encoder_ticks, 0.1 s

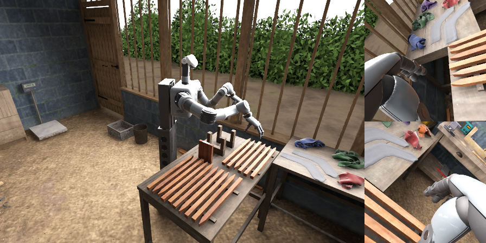R joints 71 62 -75 114 49 -82 95, 614 -150 1061, -2 1 -100, 93 -38 -2, 96, tips 17 -13 122, 29 106 123, 6 107 125, -18 107 121. L joints 17 31 -18 140 19 -109 41, 480 180 1094, 0 0 -100, -100 0 0, 96, tips 17 13 122, 29 -106 123, 6 -107 125, -18 -107 121. Torso joints 730. Base. Camera 460 -1590 1815, -24 87 -44, 96 27 0
2861,2748,1192,3344,2602,1114,3127,96,17,-13,122,29,106,123,6,107,125,-18,107,121,2245,2403,1839,3640,2269,809,2509,96,17,13,122,29,-106,123,6,-107,125,-18,-107,121,730,0,0,2048

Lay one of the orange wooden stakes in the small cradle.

2900,2755,1145,3328,2612,1122,3161,96,17,-13,122,29,106,124,6,107,125,-18,107,121,2250,2402,1841,3640,2273,801,2509,96,17,13,122,29,-106,123,6,-107,125,-18,-107,121,726,0,0,2048
